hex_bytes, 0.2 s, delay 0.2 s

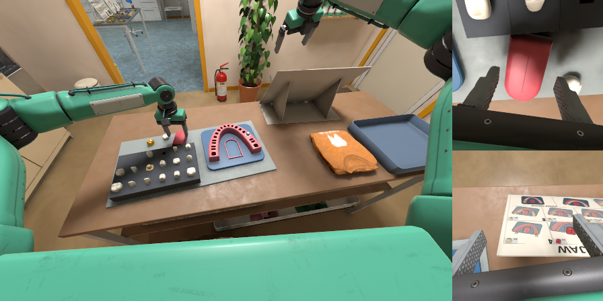R 260 210 706, 2 91 42, 95 -15 28, 110. L -219 486 483, 1 100 1, -100 1 2, 69. Base. Camera 551, 0 78 62, 100 0 0

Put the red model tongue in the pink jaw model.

8008008008008008000008017FB8408008008005F4800800800
